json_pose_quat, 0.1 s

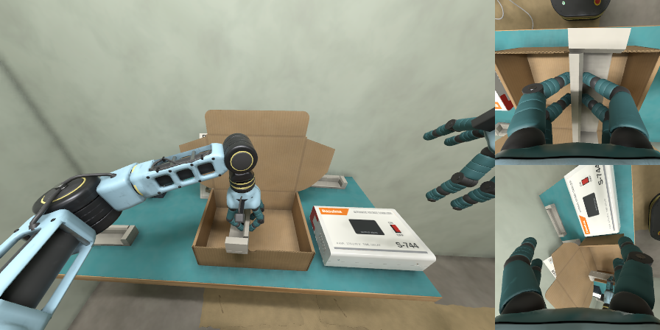R 402 -340 401, 50 0 -87, -81 34 -47, 112, tips 19 -66 131, 19 66 131, -19 66 131, -19 -66 131. L 432 20 177, -2 -7 -100, 3 100 -7, 9, tips 19 12 130, 19 -13 131, -19 -13 130, -19 12 130. Base. Head 3 34. Camera 140 4 571, 82 4 -57, 5 -100 0
{"right": {"position": [0.402, -0.340, 0.401], "rotation": [0.210, -0.554, 0.792, -0.149], "gripper": 0.112, "thumb": [0.019, -0.066, 0.131], "index": [0.019, 0.066, 0.131], "middle": [-0.019, 0.066, 0.131], "ring": [-0.019, -0.066, 0.131]}, "left": {"position": [0.432, 0.020, 0.177], "rotation": [0.007, -0.016, -0.999, 0.034], "gripper": 0.009, "thumb": [0.019, 0.012, 0.130], "index": [0.019, -0.013, 0.131], "middle": [-0.019, -0.013, 0.130], "ring": [-0.019, 0.012, 0.130]}, "base": [0.000, 0.000, 0.000], "head": [0.049, 0.601]}

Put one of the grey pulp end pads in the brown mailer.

{"right": {"position": [0.401, -0.340, 0.400], "rotation": [0.210, -0.554, 0.792, -0.148]}, "left": {"position": [0.433, -0.053, 0.175], "rotation": [0.002, -0.008, -1.000, 0.016], "gripper": 0.000, "thumb": [0.019, -0.002, 0.123], "index": [0.019, 0.009, 0.119], "middle": [-0.019, 0.009, 0.119], "ring": [-0.019, -0.009, 0.119]}, "base": [0.000, 0.000, 0.001], "head": [0.052, 0.601]}
